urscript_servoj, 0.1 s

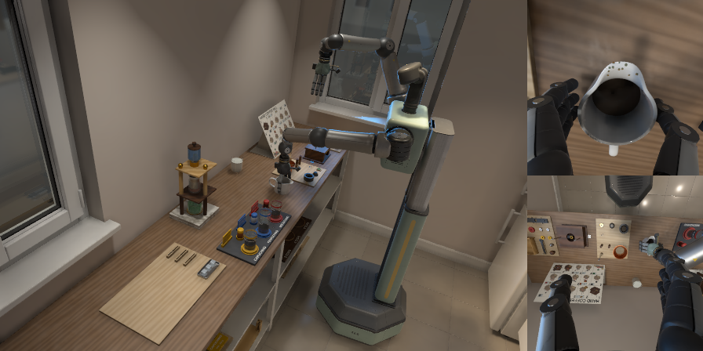R joints 156 12 -141 80 -84 66 40, 525 -195 562, 0 0 -100, 0 100 0, 126, tips 0 -75 145, 23 74 147, 0 74 147, -23 74 147. L joints 84 0 -115 52 -68 12 55, 607 40 44, -5 1 -100, -1 100 1, 107, tips 0 63 145, 23 -61 147, 0 -61 147, -23 -61 147. Torso joints 794. Base. Camera 192 1832 1198, 24 -82 -52, -94 -33 9
servoj([2.7176, 0.2086, -2.4673, 1.3945, -1.4612, 1.1505, 0.7016]) # right
rq_move(0) # right
set_thumb([0.000, -0.075, 0.145]) # right
set_index([0.023, 0.074, 0.147]) # right
set_middle([0.000, 0.074, 0.147]) # right
set_ring([-0.023, 0.074, 0.147]) # right
servoj([1.4693, 0.0045, -2.0065, 0.9005, -1.1941, 0.2158, 0.9585]) # left
rq_move(39) # left
set_thumb([0.000, 0.063, 0.145]) # left
set_index([0.023, -0.061, 0.147]) # left
set_middle([0.000, -0.061, 0.147]) # left
set_ring([-0.023, -0.061, 0.147]) # left
set_torso([0.794])
set_base([0.000, 0.000, 0.0000])

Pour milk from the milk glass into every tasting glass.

rq_move(40) # left
set_middle([0.000, -0.062, 0.147]) # left
set_base([0.000, 0.000, -0.0001])
